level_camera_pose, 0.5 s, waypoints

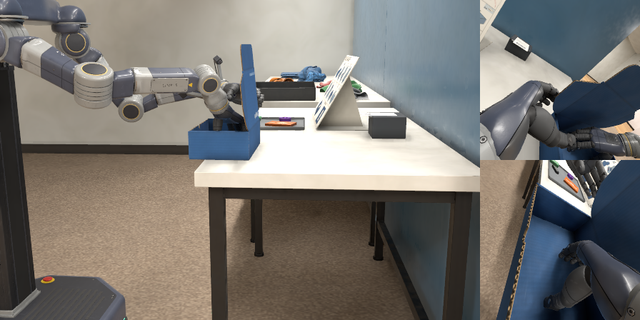R -43 294 1537, 1 100 0, 53 -1 85, 83, tips 15 -3 124, 21 95 126, 4 95 124, -12 97 122, -28 96 106. L 11 166 1729, 3 21 -98, -100 0 -3, 77, tips 15 -1 125, 21 -93 125, 4 -94 125, -13 -93 121, -27 -90 109. Base. Camera 1090, 0 21 98, 100 1 0
R489574634501600500553499585083t500500500i500500500m500500500r500500500l500500500 L503541682503521402400500497077t500500500i500500500m500500500r500500500l500500500 B500500500

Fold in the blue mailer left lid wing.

R489577634500600500554500584083t501500500m500501501l500501499 L489544678502521402400500498075i500502501m500504500l499497498
